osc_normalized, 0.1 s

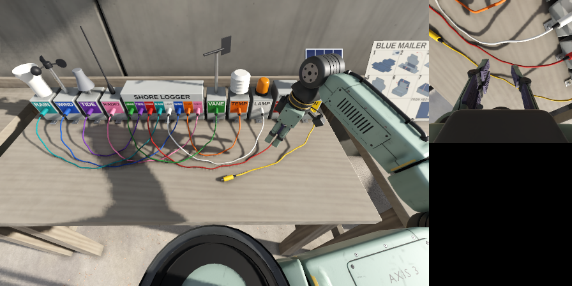R 656 -204 95, 10 15 -98, 85 -53 1, 44. Base. Head 0 50. Camera 233 0 564, 64 0 -77, 0 -100 0

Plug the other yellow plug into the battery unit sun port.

[-0.047, 0.075, -0.008, -0.004, 0.000, 0.108, 0.27, 0.000, 0.000, 0.000, 0.000, 0.000]
